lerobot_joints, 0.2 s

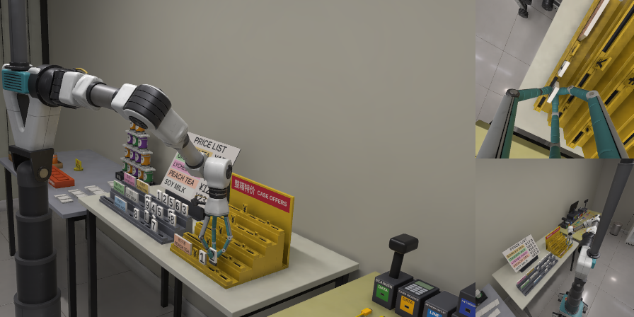R joints 74 99 -114 111 76 -53 30, 275 -615 77, -1 0 -100, 97 -26 -1, 4, tips 0 -12 199, 5 4 198, -5 4 198. Torso joints 528. Base. Camera -898 -1525 774, 79 56 -24, 59 -80 6
{"j1.pos": 74.3, "j2.pos": 99.2, "j3.pos": -113.9, "j4.pos": 110.5, "j5.pos": 76.3, "j6.pos": -53.4, "j7.pos": 30.4, "grip.pos": 2, "thumb_x.pos": 0.0, "thumb_y.pos": -11.6, "thumb_z.pos": 199.2, "index_x.pos": 5.4, "index_y.pos": 4.3, "index_z.pos": 197.8, "middle_x.pos": -4.8, "middle_y.pos": 4.2, "middle_z.pos": 198.3, "t1.pos": 527.8, "forward.pos": 0.0, "left.pos": 0.0, "turn_left.pos": 0.0}

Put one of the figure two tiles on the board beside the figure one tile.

{"j1.pos": 74.3, "j2.pos": 99.0, "j3.pos": -114.0, "j4.pos": 110.3, "j5.pos": 76.8, "j6.pos": -53.3, "j7.pos": 30.1, "grip.pos": 0, "thumb_x.pos": 0.0, "thumb_y.pos": 0.0, "thumb_z.pos": 195.4, "index_x.pos": -1.7, "index_y.pos": -4.1, "index_z.pos": 193.9, "middle_x.pos": 2.4, "middle_y.pos": -5.6, "middle_z.pos": 194.3, "t1.pos": 527.8, "forward.pos": 0.0, "left.pos": -0.2, "turn_left.pos": 0.0}
